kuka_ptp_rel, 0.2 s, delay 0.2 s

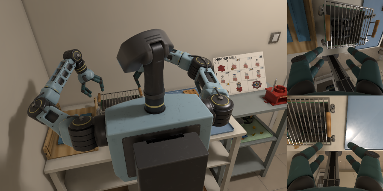R joints 97 16 -78 70 -89 105 -34, 533 -55 333, 1 1 -100, 0 -100 -1, 59, tips 19 -38 131, 19 38 131, -19 37 131, -19 -38 131. L joints 79 46 -55 83 -85 104 -52, 530 221 333, 1 -33 -94, 0 -94 33, 59, tips 19 38 131, 19 -37 131, -19 -37 131, -19 38 131. Torso joints 799. Base. Camera -457 115 897, 83 -13 -54, -19 -98 -6

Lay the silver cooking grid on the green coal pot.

R: PTP_REL {A1 1.15, A2 0.47, A3 -1.10, A4 0.75, A5 1.35, A6 -0.53, A7 0.40}
R: GRIP(59.9)
L: PTP_REL {A1 1.15, A2 0.95, A3 -1.25, A4 0.80, A5 1.25, A6 -0.44, A7 0.38}
L: GRIP(59.5)
